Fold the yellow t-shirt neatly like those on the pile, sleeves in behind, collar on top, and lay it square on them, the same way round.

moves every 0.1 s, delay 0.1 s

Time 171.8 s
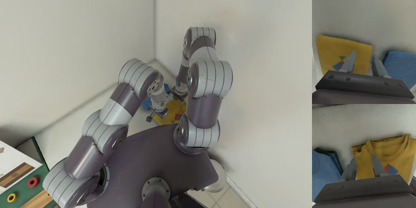C565 R534706355501600500569499428046e533580343 L503700326500600500430500572047e487577306

R499499498
L499500499
hold
L499499499
hold
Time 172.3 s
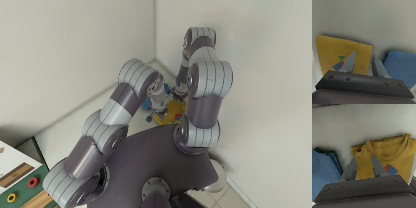C565 R534706355501600500569499428046e533580343 L502700326500600500430500572047e487577306

R500499498
L500501498
R500500498 L501504498
R500501498500501500500 L501506497
R500502497 L501508497
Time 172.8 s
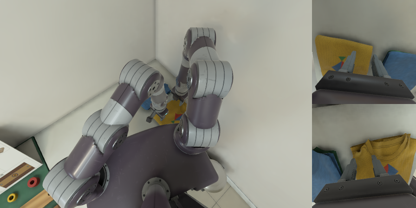C565 R535707354501600499568499427046e533581343 L503702325500600500430500572047e488578306

R499502497500501501500 L502509497
R499503497 L502510497
R500505497500501500500 L502511497
R500505498 L501512498
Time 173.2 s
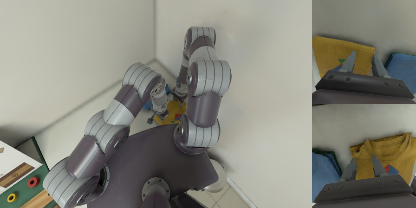C565 R534709353500600499568499426046e534582345 L504706325500600500430500572047e490582307

R499505499501501500500 L500511498501499500500
R499505499 L500510498
R500505498 L500510498500500500500
R500505499 L500509499
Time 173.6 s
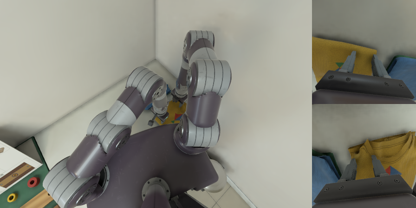C565 R535711353500600500567500426046e534585345 L504711324500600500430500571047e491587307

R500504499 L500507499500500500497
R499503498 L499505499
hold
hold
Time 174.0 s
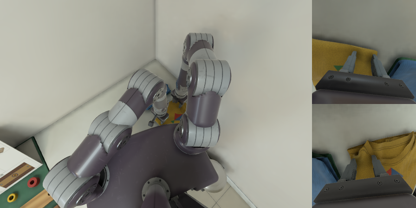C565 R535713354500600500567500426046e534586344 L504714325500600500430500571044e491589308

R500499499
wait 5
R499500499 L500501499
R499501499
R500502499 L499501499
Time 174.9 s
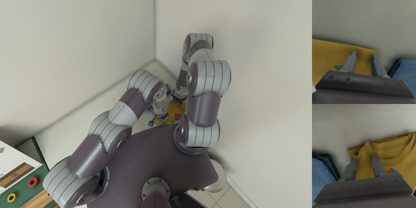C565 R534713354500600500567500426046e534587345 L504714325500600500430500571044e491590308

R500502499 L499501499
R500502499
R499502499 L500501498
hold
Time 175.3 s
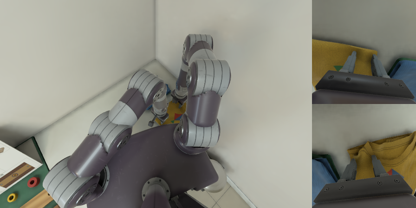C565 R534714354500600500567500426046e534588345 L504715325500600500430500571044e491590308

L499502499
R500501499
hold
hold
R500502499 L500502499
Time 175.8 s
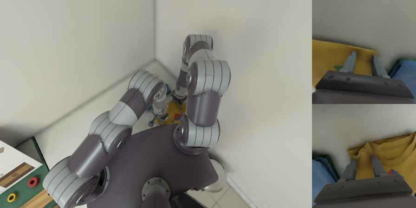C565 R535714354500600500567500426046e534588345 L504715325500600500430500571044e491590308

hold
hold
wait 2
R500501499501500501500 L499502499
hold
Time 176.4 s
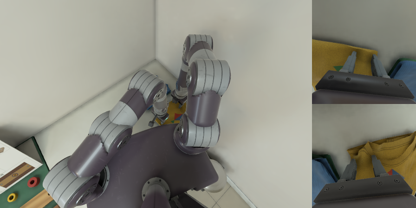C565 R535714354500600501567501426046e535588346 L504715325500600500430500571044e492591308

R500502499
R499502499500500500500
L499503499
R500502499500500500494 L499503499500500500495
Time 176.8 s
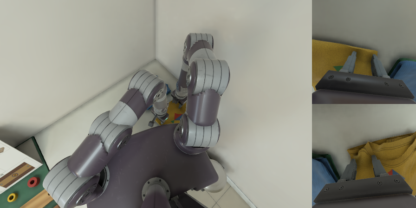C565 R534714354499600502567502426046e535588347 L504715325500600500430500571044e491591309

hold
hold
L499502498
R500502499499500500494 L499502498500500500494
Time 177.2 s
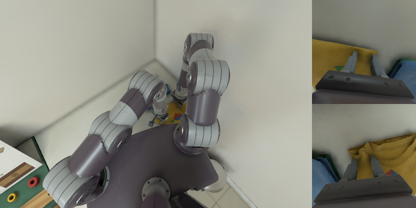C565 R535714354498600502567503426035e535588347 L504715325500600500430500571034e491591308

hold
R500502498 L499503499
hold
R500502498500500500494 L499502498500500500494
